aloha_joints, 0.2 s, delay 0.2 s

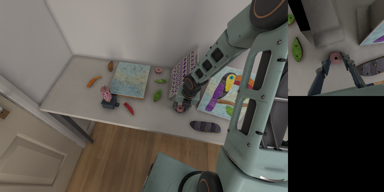R joints -13 39 9 127 -35 11 42, 409 143 26, 11 3 -99, 21 -98 0, 45. Torso joints 418. Base. Camera -17 165 721, 49 23 -84, 43 -90 0
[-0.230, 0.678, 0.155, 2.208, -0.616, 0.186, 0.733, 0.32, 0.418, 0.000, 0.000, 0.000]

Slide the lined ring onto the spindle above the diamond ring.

[-0.229, 0.589, 0.236, 2.218, -0.562, 0.280, 0.733, 0.28, 0.418, 0.000, 0.000, 0.000]
